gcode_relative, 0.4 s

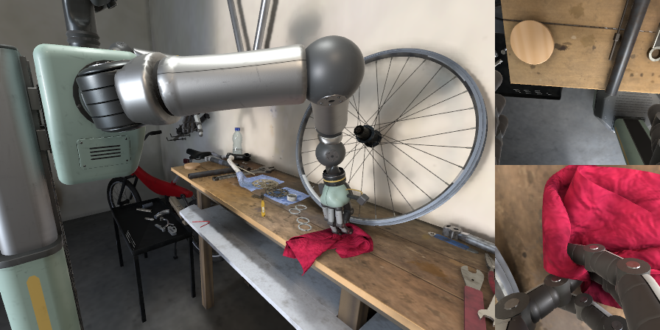R 597 -366 26, 21 -14 -97, -98 1 -21, 0, tips 0 -3 142, 23 -4 143, 0 14 149, -23 -16 138. L 521 451 214, 0 0 -100, 0 -100 0, 126, tips 0 76 145, 23 -74 147, 0 -74 147, -23 -74 147. Camera -23 -734 404, 57 77 -27, 80 -59 1

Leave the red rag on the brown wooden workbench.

T1 G91 G1 X-11.9 Y-81.4 Z16.2 A-3.2 B1.4 C7.5 S0.0
T2 G91 G1 X1.0 Y-2.1 Z0.3
